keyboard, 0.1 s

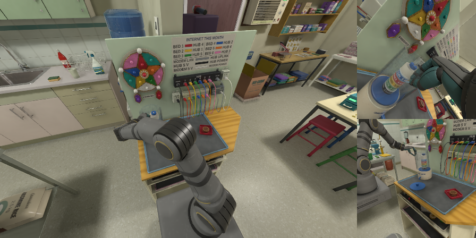R -188 512 507, 16 88 45, 29 -48 83, 0, tips 12 32 104, 16 43 104, 4 45 105. Base. Head -18 44. Camera 767, 0 69 72, 100 0 0

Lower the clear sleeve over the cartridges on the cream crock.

> f1 w2
